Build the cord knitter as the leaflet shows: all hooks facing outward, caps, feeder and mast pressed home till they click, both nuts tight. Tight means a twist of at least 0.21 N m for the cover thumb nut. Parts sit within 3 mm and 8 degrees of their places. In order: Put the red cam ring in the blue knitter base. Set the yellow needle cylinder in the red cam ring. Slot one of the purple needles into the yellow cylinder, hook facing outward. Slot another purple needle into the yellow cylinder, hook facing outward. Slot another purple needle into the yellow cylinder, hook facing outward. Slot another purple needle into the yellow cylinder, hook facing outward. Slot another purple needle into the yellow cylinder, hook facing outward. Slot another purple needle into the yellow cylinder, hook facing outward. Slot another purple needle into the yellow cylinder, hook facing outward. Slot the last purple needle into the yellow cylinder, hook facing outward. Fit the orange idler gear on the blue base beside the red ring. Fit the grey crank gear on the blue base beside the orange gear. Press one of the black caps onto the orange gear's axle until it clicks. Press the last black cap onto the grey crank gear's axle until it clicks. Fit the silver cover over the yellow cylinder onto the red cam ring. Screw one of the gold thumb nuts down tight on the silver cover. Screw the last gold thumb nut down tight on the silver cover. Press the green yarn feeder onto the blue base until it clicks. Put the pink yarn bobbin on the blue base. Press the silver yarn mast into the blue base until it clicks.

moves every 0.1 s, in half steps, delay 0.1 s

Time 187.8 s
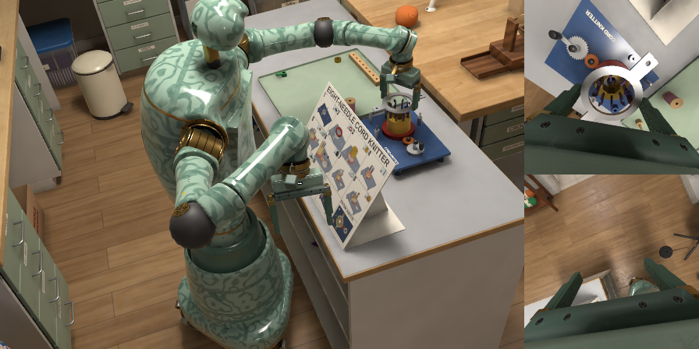C542 R491737466505591458401500488110e436698440 L573768615500600501428500569103e520725663

L501510503
L501522505
L502532504
L501538503
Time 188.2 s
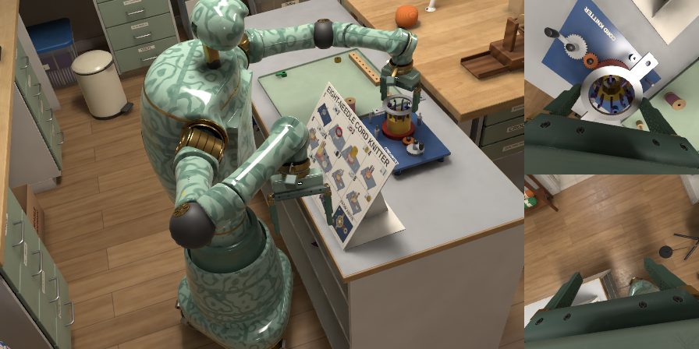C542 R491737466505591458401500488110e436698440 L573772615500600501428500569103e520728663

L498538499
L498536499
L498526499
L500518500
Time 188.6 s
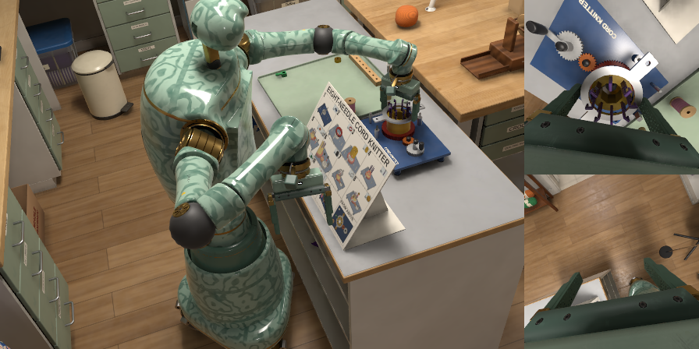C542 R491737466505591458401500488110e436698440 L573780615500600501428500569103e519732663

hold
L499502502
hold
hold
hold
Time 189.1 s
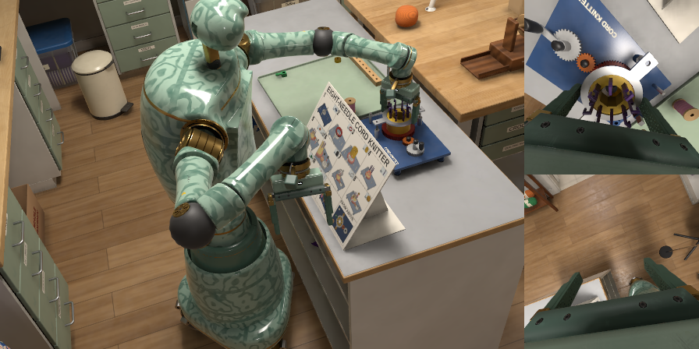C542 R491737466505591458401500488110e436698440 L573782615500600501428500569103e519733663

L498504499
L498510499
L498512499
L500510500
hold
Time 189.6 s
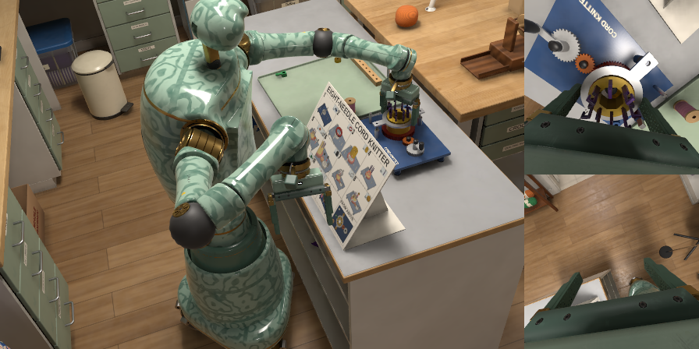C542 R491737466505591458401500488110e437698440 L573784615500600501428500569103e518734662

hold
hold
L497510501
L497522501
